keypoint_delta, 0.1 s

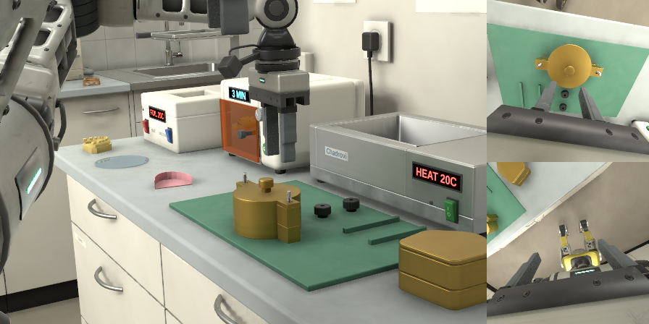R -15 21 624, 0 100 0, 13 0 -99, 110. L 44 236 1073, 0 100 0, -39 0 92, 44. Base. Camera 1271, -1 23 97, 100 4 0

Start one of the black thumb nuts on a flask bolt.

R501500501500501499500501499 L539530522478500484523500516
